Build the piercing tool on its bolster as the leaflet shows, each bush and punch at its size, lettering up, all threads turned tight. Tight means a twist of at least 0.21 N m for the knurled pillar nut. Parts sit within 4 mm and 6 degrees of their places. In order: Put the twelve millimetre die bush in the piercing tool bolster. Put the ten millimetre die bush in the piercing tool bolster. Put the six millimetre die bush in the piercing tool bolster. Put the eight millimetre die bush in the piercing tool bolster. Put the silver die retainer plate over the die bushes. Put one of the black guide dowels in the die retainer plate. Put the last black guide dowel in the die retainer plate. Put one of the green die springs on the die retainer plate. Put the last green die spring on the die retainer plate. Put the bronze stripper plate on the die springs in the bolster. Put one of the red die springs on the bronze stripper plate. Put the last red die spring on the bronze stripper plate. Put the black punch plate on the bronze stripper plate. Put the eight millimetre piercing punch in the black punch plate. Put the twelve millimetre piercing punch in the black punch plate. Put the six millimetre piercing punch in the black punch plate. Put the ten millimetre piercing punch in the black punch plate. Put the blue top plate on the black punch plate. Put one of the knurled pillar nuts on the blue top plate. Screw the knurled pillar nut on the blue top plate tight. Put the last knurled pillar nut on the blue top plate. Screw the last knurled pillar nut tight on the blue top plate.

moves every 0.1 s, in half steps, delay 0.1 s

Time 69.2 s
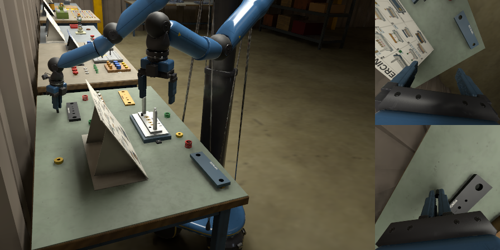C526 R339662621487599505536500593010e416565627 L479591487500600500593500462094e532557542

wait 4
R500484500499508499500
R503468500496516498500
R514462498496526498500
R526462495496532498500
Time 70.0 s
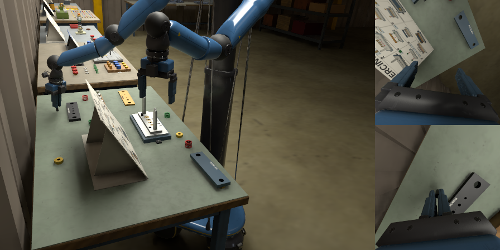C526 R339659621488599505541501591010e419568628 L479591487500600500593500462094e532557542

R534466493496536498500
R543470490496536496500
R551476488496536496500
R556480487496536496500
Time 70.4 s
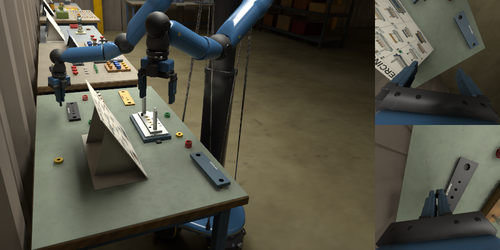C526 R346651619490599505563503577010e430578628 L480591487500600500593500462094e532557542

R559482487496538496500
R562484484497538497500
R564488481497536497500
R566488483497536497500
